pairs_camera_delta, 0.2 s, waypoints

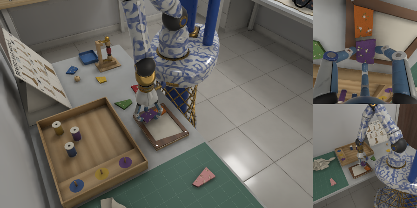R -38 45 1037, 1 71 70, 21 68 -70, 51, tips 0 -32 147, 31 18 147, -28 17 147. Base. Camera 808, 0 -71 -70

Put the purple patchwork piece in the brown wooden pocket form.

position x=+0 y=+0 z=+0 rotation rx=-0.1 ry=+0.1 rz=+0.1 grip=-15 thumb thumb_x=+0 thumb_y=+4 thumb_z=-1 index index_x=-5 index_y=-4 index_z=-1 middle middle_x=+4 middle_y=-3 middle_z=-1
